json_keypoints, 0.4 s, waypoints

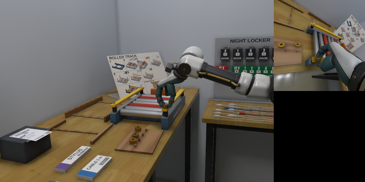R 547 -386 106, 4 -1 -100, 89 -46 4, 17, tips 8 32 123, 24 63 125, 7 65 125, -10 41 57, -22 41 52. Base. Camera 310 523 380, 36 -91 -22, -93 -36 -4
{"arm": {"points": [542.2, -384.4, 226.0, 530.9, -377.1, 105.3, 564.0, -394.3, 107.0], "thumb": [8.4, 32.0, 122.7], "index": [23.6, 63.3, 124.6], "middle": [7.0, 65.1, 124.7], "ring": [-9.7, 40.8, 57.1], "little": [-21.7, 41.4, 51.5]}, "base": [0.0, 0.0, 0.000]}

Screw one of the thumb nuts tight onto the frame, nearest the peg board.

{"arm": {"points": [544.5, -380.1, 226.6, 541.6, -375.2, 106.2, 554.3, -394.0, 107.3], "thumb": [22.3, 64.5, 107.8], "index": [20.6, 47.1, 118.6], "middle": [5.1, 47.1, 116.7], "ring": [-9.8, 41.3, 56.7], "little": [-21.3, 41.4, 51.3]}, "base": [0.2, 0.0, 0.000]}
